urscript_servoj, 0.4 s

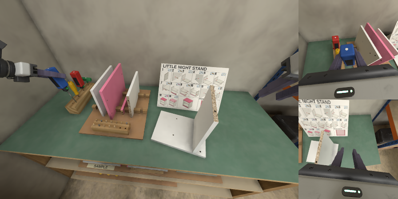R joints 101 73 -72 121 81 -99 58, 460 -363 357, 46 -14 -88, -25 -97 2, 36. L joints 37 71 -17 75 95 -61 -15, 605 530 282, 74 -27 -61, -15 -96 24, 42. Torso joints 395. Base. Head 6 43. Camera 152 8 589, 72 7 -69, 10 -100 0
servoj([1.7563, 1.2754, -1.2600, 2.1084, 1.4142, -1.7348, 1.0185]) # right
rq_move(183) # right
servoj([0.6449, 1.2362, -0.2912, 1.3019, 1.6619, -1.0587, -0.2694]) # left
rq_move(172) # left
set_torso([0.395])
set_base([0.000, 0.000, 0.0000])
set_head([0.0996, 0.7577])

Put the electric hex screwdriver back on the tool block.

servoj([1.7560, 1.2773, -1.2597, 2.1093, 1.4148, -1.7340, 1.0178]) # right
servoj([0.6621, 1.1882, -0.3425, 1.2579, 1.4903, -0.9413, -0.3754]) # left
rq_move(192) # left
set_base([0.000, 0.000, -0.0001])
